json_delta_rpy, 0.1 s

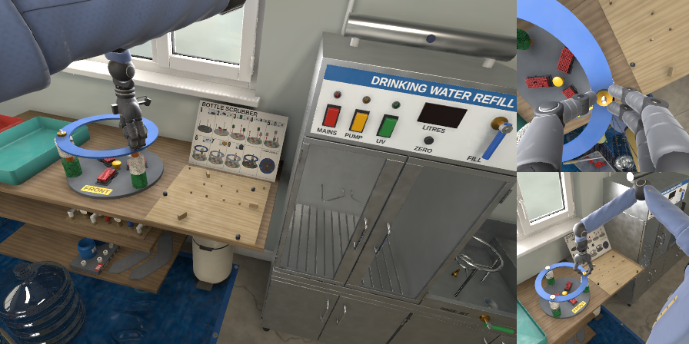R 755 -207 214, -1 0 -100, -71 -70 1, 17, tips 0 -21 176, 15 18 178, -15 18 178. Base. Camera -155 -596 760, 82 -8 -57, -1 -99 11

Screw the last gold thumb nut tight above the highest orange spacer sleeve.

{"arm": {"rotation": {"roll": -0.1, "pitch": -0.1, "yaw": -10.6}, "grip": 0.01}}
